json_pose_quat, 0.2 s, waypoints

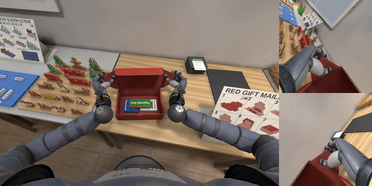R 545 -158 1001, 89 43 -14, 44 -90 1, 22, tips 15 25 125, 21 66 126, 4 59 125, -13 64 122, -27 72 110. L 538 157 1001, 90 -40 -14, -41 -91 0, 24, tips 15 -22 124, 21 -63 125, 4 -59 125, -13 -63 121, -27 -69 109. Base. Head 0 56. Camera 122 0 1449, 57 0 -82, 0 -100 0
{"right": {"position": [0.545, -0.158, 1.001], "rotation": [0.144, -0.736, -0.171, -0.639], "gripper": 0.022, "thumb": [0.015, 0.025, 0.125], "index": [0.021, 0.066, 0.126], "middle": [0.004, 0.059, 0.125], "ring": [-0.013, 0.064, 0.122], "little": [-0.027, 0.072, 0.110]}, "left": {"position": [0.538, 0.157, 1.001], "rotation": [0.136, 0.740, -0.156, 0.640], "gripper": 0.024, "thumb": [0.015, -0.022, 0.124], "index": [0.021, -0.063, 0.125], "middle": [0.004, -0.059, 0.125], "ring": [-0.013, -0.063, 0.121], "little": [-0.027, -0.069, 0.109]}, "base": [0.000, 0.000, 0.000], "head": [0.000, 0.969]}

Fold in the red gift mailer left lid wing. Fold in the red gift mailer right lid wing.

{"right": {"position": [0.540, -0.155, 1.001], "rotation": [0.130, -0.740, -0.149, -0.643], "gripper": 0.020, "middle": [0.004, 0.054, 0.125], "ring": [-0.013, 0.063, 0.122]}, "left": {"position": [0.534, 0.155, 1.002], "rotation": [0.119, 0.744, -0.137, 0.643], "gripper": 0.020, "index": [0.021, -0.059, 0.125], "middle": [0.004, -0.054, 0.125], "ring": [-0.013, -0.059, 0.121], "little": [-0.028, -0.069, 0.109]}}
